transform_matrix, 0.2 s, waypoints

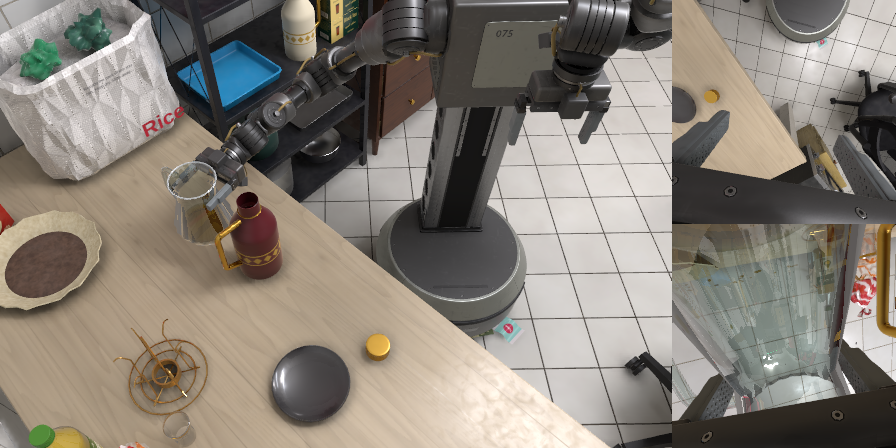R 305 -751 186, 83 -56 -6, 55 83 -4, 94. L 454 -57 502, 0 0 -100, 0 100 0, 110. Camera 1118 -413 1151, -60 -1 -80, 1 100 -1
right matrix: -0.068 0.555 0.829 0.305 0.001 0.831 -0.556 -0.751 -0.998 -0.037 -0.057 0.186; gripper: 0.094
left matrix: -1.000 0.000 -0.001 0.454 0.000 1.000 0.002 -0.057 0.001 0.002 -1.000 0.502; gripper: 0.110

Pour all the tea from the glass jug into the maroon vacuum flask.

right matrix: -0.115 0.482 0.869 0.318 -0.128 0.860 -0.494 -0.741 -0.985 -0.168 -0.038 0.221; gripper: 0.084
left matrix: -1.000 -0.001 0.000 0.454 -0.001 1.000 0.001 -0.055 0.000 0.001 -1.000 0.503
